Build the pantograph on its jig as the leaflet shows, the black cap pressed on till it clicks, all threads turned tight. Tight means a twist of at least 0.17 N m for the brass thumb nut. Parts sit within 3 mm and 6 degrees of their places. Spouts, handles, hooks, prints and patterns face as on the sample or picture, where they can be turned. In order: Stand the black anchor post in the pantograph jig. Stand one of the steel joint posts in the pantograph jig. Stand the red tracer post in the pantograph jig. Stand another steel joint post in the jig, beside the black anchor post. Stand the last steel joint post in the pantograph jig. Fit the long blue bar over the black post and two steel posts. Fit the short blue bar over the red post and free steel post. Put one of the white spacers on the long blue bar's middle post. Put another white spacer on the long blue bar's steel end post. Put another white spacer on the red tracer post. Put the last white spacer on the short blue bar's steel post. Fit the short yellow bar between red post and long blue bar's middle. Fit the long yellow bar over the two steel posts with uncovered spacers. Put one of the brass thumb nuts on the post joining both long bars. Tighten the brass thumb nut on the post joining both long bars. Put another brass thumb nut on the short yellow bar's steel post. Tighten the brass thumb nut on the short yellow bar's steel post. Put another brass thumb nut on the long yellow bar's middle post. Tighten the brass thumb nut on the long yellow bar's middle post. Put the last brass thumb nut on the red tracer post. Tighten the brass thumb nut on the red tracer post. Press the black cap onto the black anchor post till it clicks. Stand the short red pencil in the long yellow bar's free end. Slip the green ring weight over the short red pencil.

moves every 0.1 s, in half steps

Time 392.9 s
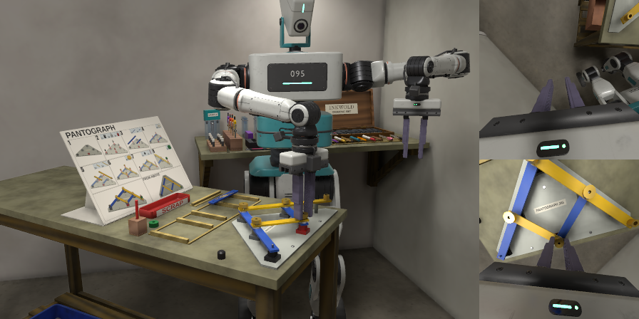C513 R535598512500600500583500556024e483520565 L627571563500600500406500534031e680502616

R500500500500546500500
R500500500500586500500
R500500500500606500500
R500500500500610500500
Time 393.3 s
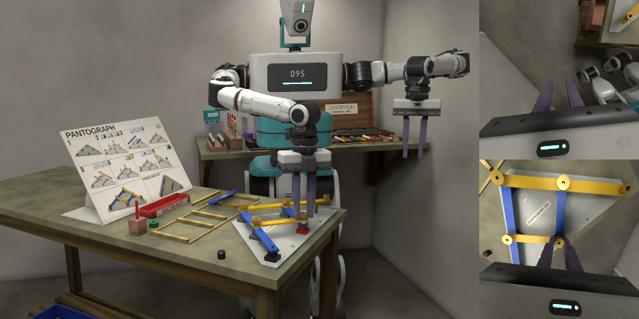C513 R535598512500600500600500506024e483520565 L627571563500600500406500534031e680502616

R500500500500608500500
R500500500498608500500
R500500500498610500500
R500500500500610498500
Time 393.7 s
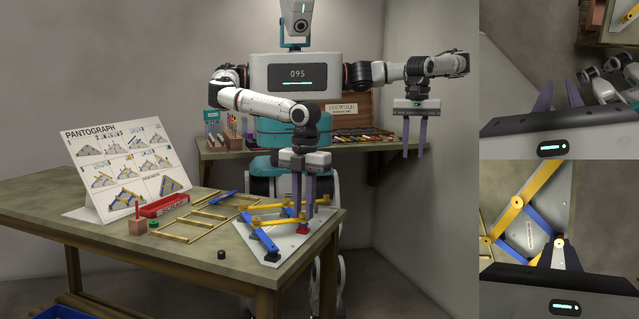C513 R535598512499600499572500431024e483520565 L627571563500600500406500534031e680502616

R500500500500610498500
R500500500500610500500
R500500500500608500500
R500500500500608500500
